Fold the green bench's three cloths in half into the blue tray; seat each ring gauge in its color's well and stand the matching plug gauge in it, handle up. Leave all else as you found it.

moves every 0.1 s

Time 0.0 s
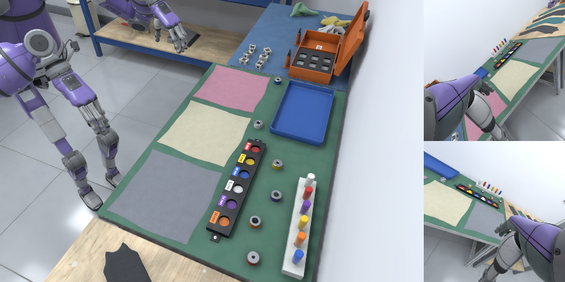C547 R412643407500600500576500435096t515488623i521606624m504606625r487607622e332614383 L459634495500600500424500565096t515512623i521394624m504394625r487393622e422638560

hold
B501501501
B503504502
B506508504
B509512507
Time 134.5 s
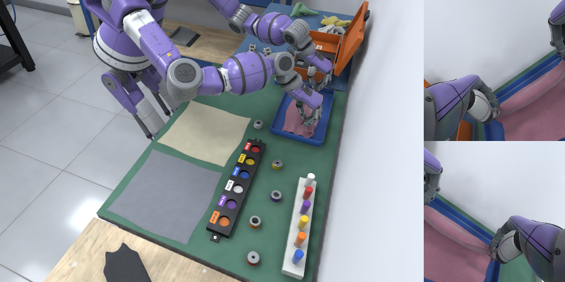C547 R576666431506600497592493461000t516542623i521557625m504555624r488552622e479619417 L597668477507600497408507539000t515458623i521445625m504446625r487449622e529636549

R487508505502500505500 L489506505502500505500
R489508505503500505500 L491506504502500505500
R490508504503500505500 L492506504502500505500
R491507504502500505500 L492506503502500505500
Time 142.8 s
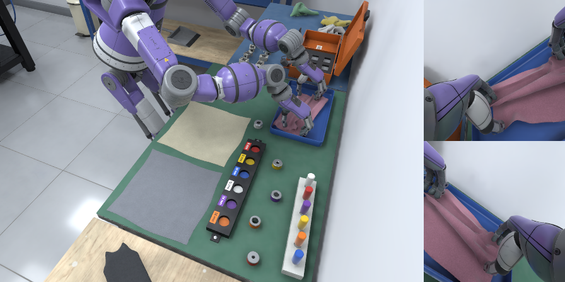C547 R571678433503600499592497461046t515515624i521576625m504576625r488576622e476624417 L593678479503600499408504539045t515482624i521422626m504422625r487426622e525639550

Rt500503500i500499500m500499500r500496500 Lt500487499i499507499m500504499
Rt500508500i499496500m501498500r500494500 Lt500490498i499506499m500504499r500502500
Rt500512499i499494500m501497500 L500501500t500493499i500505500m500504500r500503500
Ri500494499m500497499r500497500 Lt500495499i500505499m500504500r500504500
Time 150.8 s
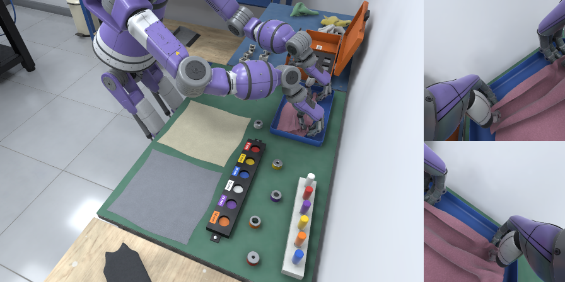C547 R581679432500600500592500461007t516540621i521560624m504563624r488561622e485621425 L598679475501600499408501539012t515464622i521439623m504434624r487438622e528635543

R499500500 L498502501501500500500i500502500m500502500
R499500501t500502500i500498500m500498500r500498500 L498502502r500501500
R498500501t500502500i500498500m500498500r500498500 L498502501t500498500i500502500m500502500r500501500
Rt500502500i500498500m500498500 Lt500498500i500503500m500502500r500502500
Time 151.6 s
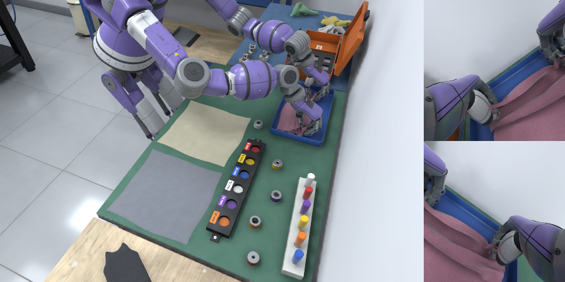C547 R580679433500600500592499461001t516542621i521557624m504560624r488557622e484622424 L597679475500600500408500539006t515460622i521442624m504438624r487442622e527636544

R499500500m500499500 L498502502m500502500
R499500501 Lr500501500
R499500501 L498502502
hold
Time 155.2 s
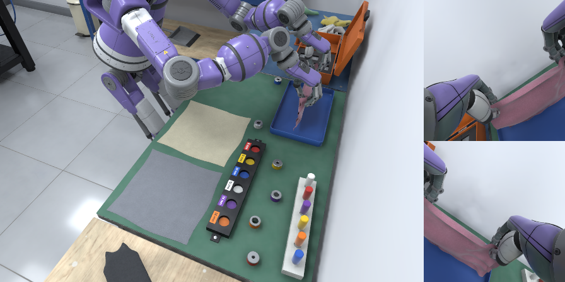C547 R574648435511599495591488461001t516542621i521557624m504559624r488556622e479614413 L592648479512599495409513539000t515459623i521445625m504443624r487448622e530634551

R500493500500500499500 L500493500500500499500
R500496500 L500496500
hold
hold
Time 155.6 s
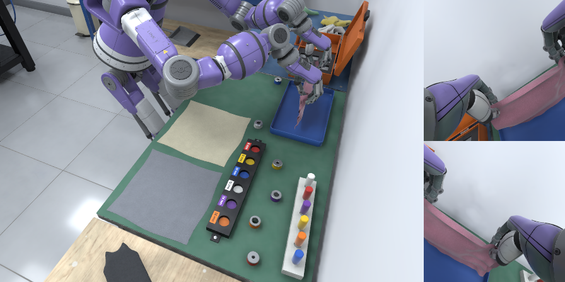C547 R574646435512599495591487461001t516542621i521557624m504559624r488556622e479614413 L592647479513599495409514539000t515459623i521445625m504443624r487448622e531634551

hold
hold
hold
hold
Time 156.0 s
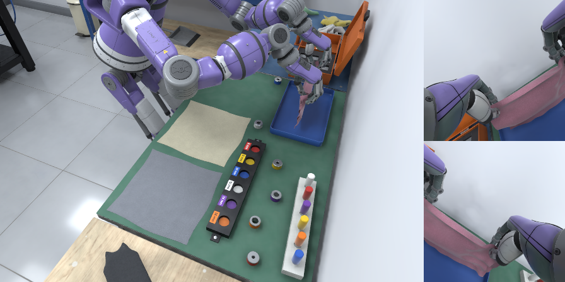C547 R574646435512599495591487461001t516542621i521557624m504559624r488556622e479614413 L592647479513599495409514539000t515459623i521445625m504443624r487448622e531634551

hold
hold
R502500500500500499500 L502500500
R503499499 L504500499500500499500
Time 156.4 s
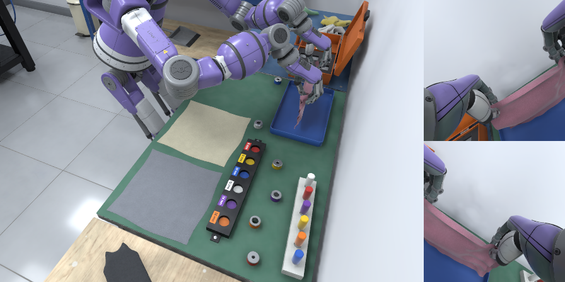C547 R574646435513599495591486461001t516542621i521557624m504559624r488556622e479614413 L592647479513599495409514539000t515459623i521445625m504443624r487448622e531634551

R506499498499500499500e503496500 L507499498499500499500
R509499497499500499500 L509499497499500498500
R512499497499500498500 L512499497499500498500
R514498497499500497500 L513500497499500498500
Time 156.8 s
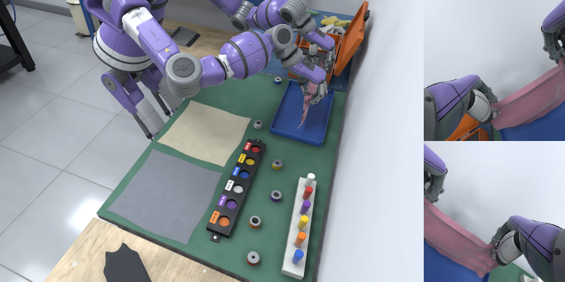C547 R578646434514599494591484461001t516542621i521557624m504559624r488556622e481613414 L596646478515599494409516539000t515459623i521445625m504443624r487448622e532633550

R514498496 L514500496499500498500
R514499496499500498500 L514500496499500497500
R513499496499500498500 L513499496
R513499496499500497500 L512500497499500498500e504494499
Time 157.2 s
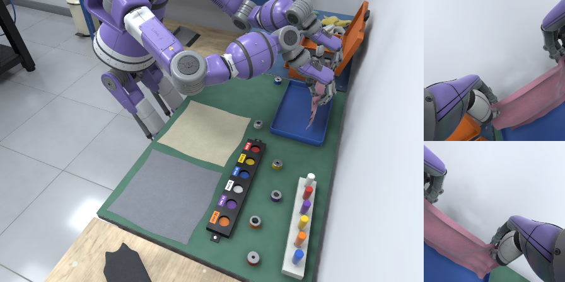C547 R584646433517598493590481462001t516542621i521557624m504559624r488556622e484612417 L602646476518598493410519539000t515459623i521445625m504443624r487448622e533631548

R512499496 L512500496499500498500
R511501496499500498500 L511501497499500498500
R509502496499500498500 L509502496499500498500
R509502496499500498500 L509502497499500498500
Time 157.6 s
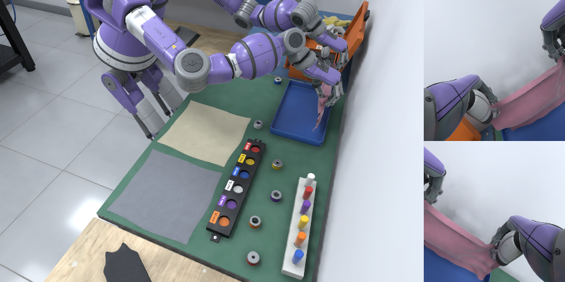C547 R588646431520598491590478462001t516542621i521557624m504559624r488556622e486612419 L607647474520598492410522538000t515459623i521445625m504443624r487448622e534629547

R508502497 L508502496
R507502497500500499500 L507502497499500499500
R505503498500500499500 L505503498
R503504499 L503503499500500499500
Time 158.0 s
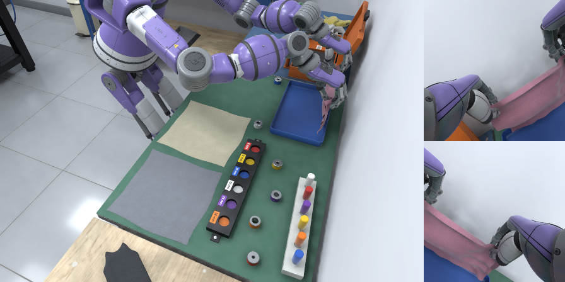C547 R592647430522597491589477462001t516542621i521557624m504559624r488556622e487612420 L610648473522597491411524538000t515459623i521445625m504443624r487448622e534628545

R500505500 L500504499
R499505500 L499505500
R497505501 L497506501
R496506501 L497506502500500501500
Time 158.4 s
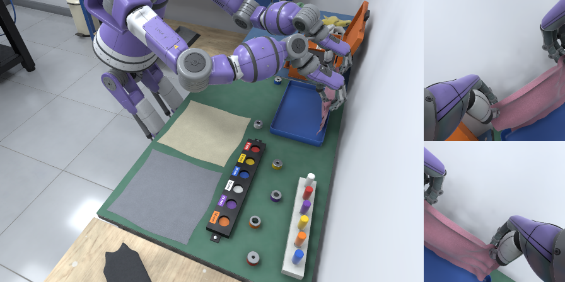C547 R591649430522597491589476462001t516542621i521557624m504559624r488556622e487613420 L610649473522597491411524538000t515459623i521445625m504443624r487448622e534629546

R495508502500500501500 L495508503
R494508503 L494508503501500501500
R492509504501500502500 L492509503501500502500
R491509503501500502500 L491509504501500502500
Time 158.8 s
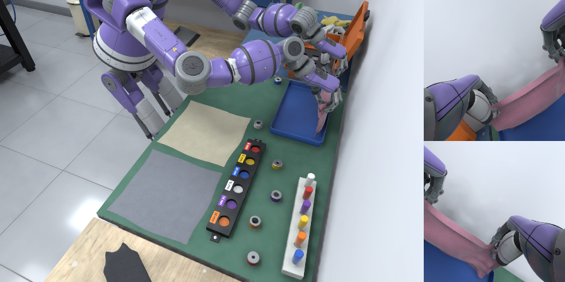C547 R589652431521597491590477462001t516542621i521557624m504559624r488556622e485615420 L608652474521597491410523538000t515459623i521445625m504443624r487448622e533631547

R490510504501500502500 L490510505501500502500
R490510504501500503500e495502496 L490510504501500502500
R490511504501500503500e496501497 L490511504501500503500
R490511504501500503500 L489512505501500503500
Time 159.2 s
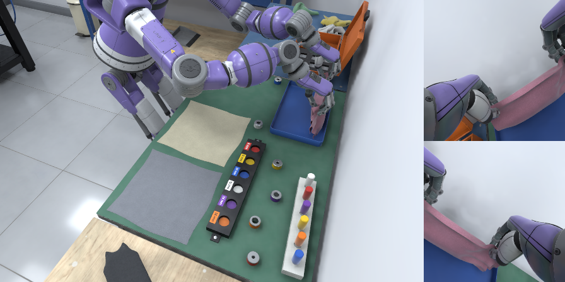C547 R584656433517598493590482462001t516542621i521557624m504559624r488556622e483616418 L603657476517598493410519539000t515459623i521445625m504443624r487448622e531634549

R489512505501500503500 L490511505501500503500
R489512505502500503500 L490512504501500503500
R490512504502500503500 L490512504501500503500
R490511504501500503500 L489512504502500503500
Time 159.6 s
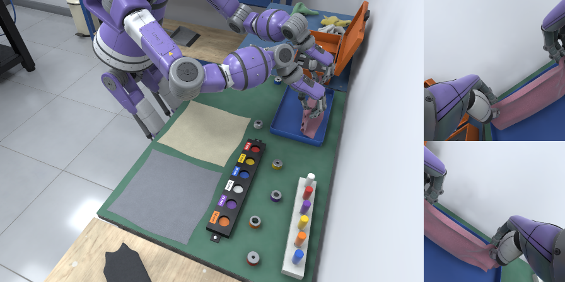C547 R580661435513599495591486461001t516542621i521557624m504559624r488556622e481619418 L598662478513599494409515539000t515459623i521445625m504443624r487448622e528636551

R490510504501500502500 L490511504502500503500
R492509504501500502500 L492508504501500502500
R495507502 L495506503
R497504502 L497505502500500501500
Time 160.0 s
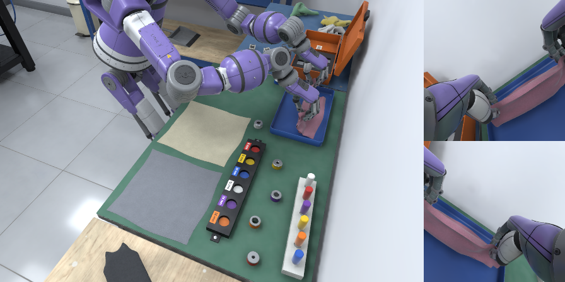C547 R576665436510599496591489461001t516542621i521557624m504559624r488556622e479620418 L595666480510599496409511539000t515459623i521445625m504443624r487448622e527638553

R498502501500500501500
hold
hold
hold
R499500500 L498501501
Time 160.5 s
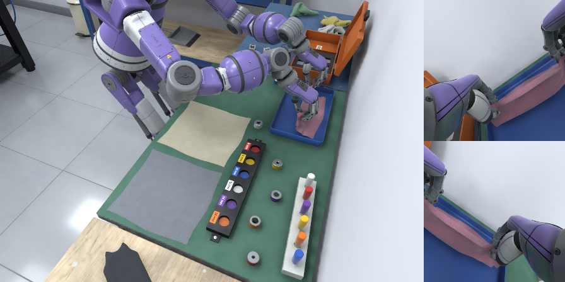C547 R576666436509600496592490461001t516542621i521557624m504559624r488556622e479621418 L594666480510599496409511539000t515459623i521445625m504443624r487448622e527638553

R497502501 L496502501501500501500
R494505502501500501500 L494504503501500502500
R492507503501500502500 L492505503501500502500
R490509504501500503500 L490508505501500503500
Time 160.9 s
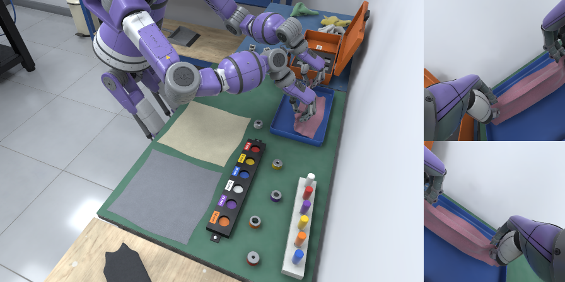C547 R574667437508600497592492461001t516542621i521557624m504559624r488556622e478621417 L592668481508600497408508539000t515459623i521445625m504443624r487448622e526639554

R488510505501500504500 L488509505501500503500
R488510505502500504500 L488509505501500503500
R489509505502500503500 L489509504502500503500
R490509504501500503500 L490510504502500504500
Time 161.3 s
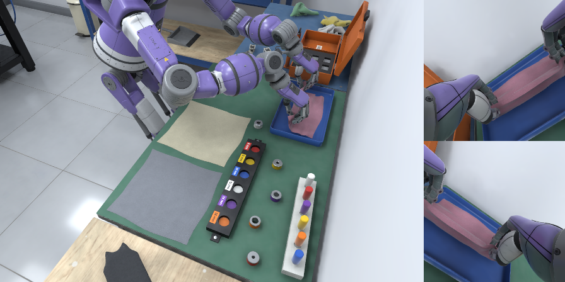C547 R569671439503600499592497461001t516542621i521557624m504559624r488556622e476623417 L587672483504600499408504539000t515459623i521445625m504443624r487448622e524641556

R491509504501500503500 L491509504501500504500
R494508503501500503500e499500499 L494508503501500503500
R495508502501500502500e499499499 L496507502i499505498
R497506501 L497507501501500501500
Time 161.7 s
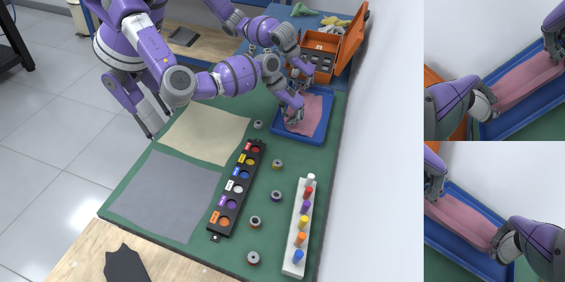C547 R565675441499600500592501461001t516542621i521557624m504559624r488556622e475624417 L584675484499600500408499539000t515459623i521445625m504443624r487448622e522643556

R498505501501500501500 L498505501
R499504500 L499504501
R500502500
R500501500 L500501500
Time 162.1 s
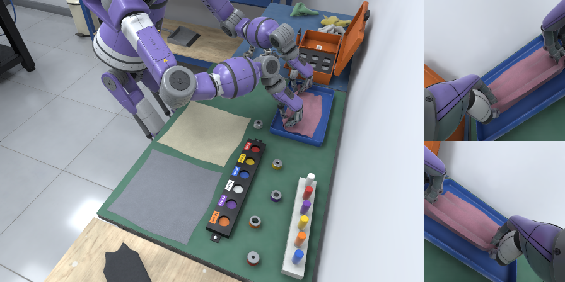C547 R565676441498600501592502461001t516542621i521557624m504559624r488556622e475624417 L583677484499600501408499539000t515459623i520445625m504443624r487448622e522643557

hold
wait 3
L500500500500500501500
Lt501495498m500501500
L501499500t501496499i500504499
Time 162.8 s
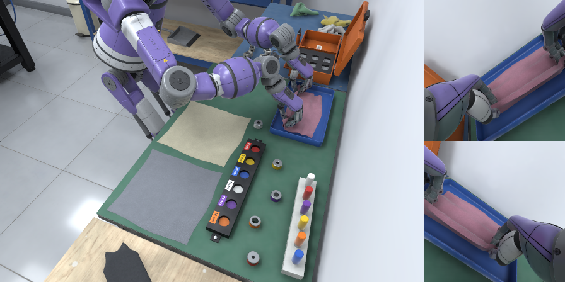C547 R565677441498600501592502461001t516542621i521557624m504559624r488556622e475624417 L583677484498600501408498539000t515459623i520445625m504443624r487448622e522643556

R501500500t500502500 Lt501497499i500503499r500499500
R501499499500500501500t500501500i500499500 L501499499t500501500i500500499m500499500r500496500
R502499499t499500500 L501499499t500508501i500494500m500494501r500492500
Rt499495502i500502501m500502501r500503500 Lt500510502i500492501m500494501r500492500
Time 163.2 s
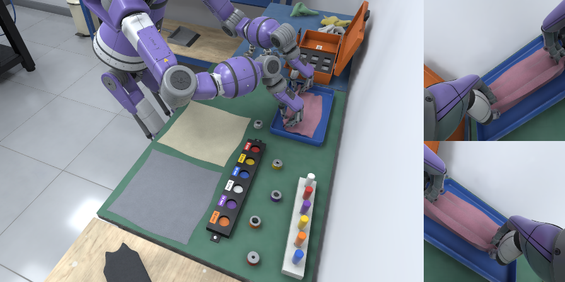C547 R565676441497600501592503461001t516542622i521557624m504559624r488556622e475624417 L584676484498600501408498539008t515463623i521442625m504440625r487442622e522643556

R501500500t499488502i500507501m500506501r500509500 L501500500500500501500t500509501m500495501r500492500
R501499500t499487502i500508501m500507501 L502500499t500507500i500494500m500495500r500493500
Rr500506500 L502499499t500505500m500496500r500494500
R501499499t500493500i500505500m500504500r500505500 L501498500501500500500t500505500i500495500m500495500r500495500
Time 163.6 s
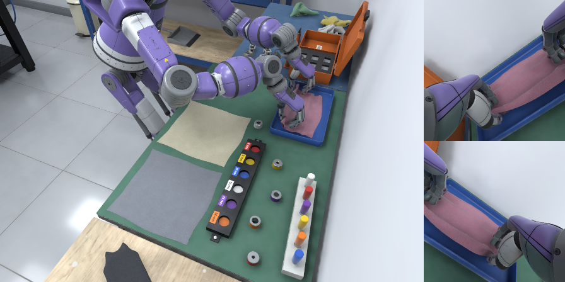C547 R566676441497600501592503461022t515529624i521565625m504566625r488565622e475624417 L584676484497600501408497539023t515472624i521434625m504434625r487434622e523642555

R501498499500500501500t500495500i500504500m500503500r500504500 L500497500t500504500m500496500r500496500
R501496500t500496500i500504500m500503500r500504500 L500496500t500503500i500497500m500497500r500497500
R500494501t500497500i500504500m500503500r500504500 L500495500t500503500i500497500m500497500r500497500e504497502
R500494500i500502500 L500494500
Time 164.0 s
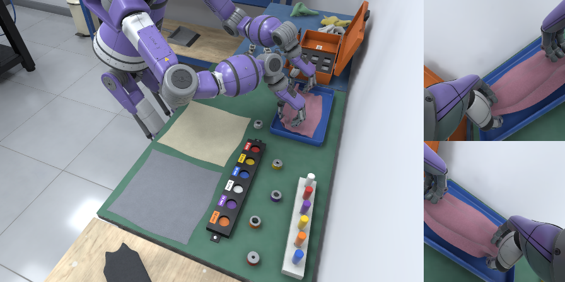C547 R566674441497600501592504461031t515524624i521570625m504570625r488571622e476623417 L584674484497600502408497539031t515476624i521430625m504430625r487430622e524641555

R500493500t500497500i500502500m500503500r500503500 L500493500t500503500i500497500m500497500r500497500
R499493500 L499493500
R498491501500500499500t500497500i500503500m500503500r500502500 L499491501499500499500t500503500i500497500m500497500r500497500
R498489501500500498500 L498489501
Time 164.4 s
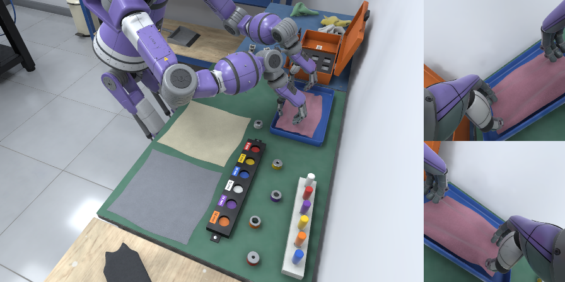C547 R565671441498600501592503461037t514521624i521573625m504573625r488574622e476622416 L584671484498600501408498539037t515479624i521427625m504427625r487426622e524641556

R498487501499500498500t501496500i500504500m500503500r500503500 L498487502499500498500t500504500i500497500m500497500r500497500
R498486500499500497500 L498486501499500497500
R498486500499500497500t500496500i500503500m500503500r500503500 L498487501499500497500t500503500i500497500m500497500r500497500
R498487501499500498500 L497487501499500498500
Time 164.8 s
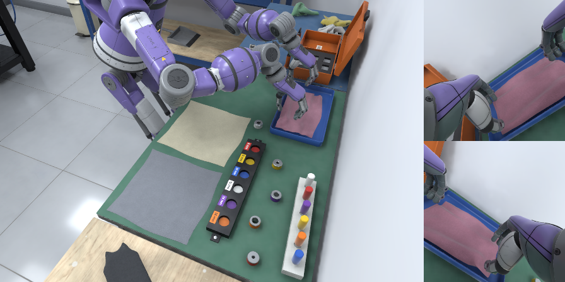C547 R565665441502600500592498461044t515517624i521576625m504576625r488577622e474621415 L583665485502600499408502539044t515483624i521424625m504423625r487423622e525641557

R498490501499500498500m500502500r500502500 L498490501t500502500i500498500r500498500
R499494501i500501500 L499494500500500499500
R499497500 L500497500500500499500
R500498500
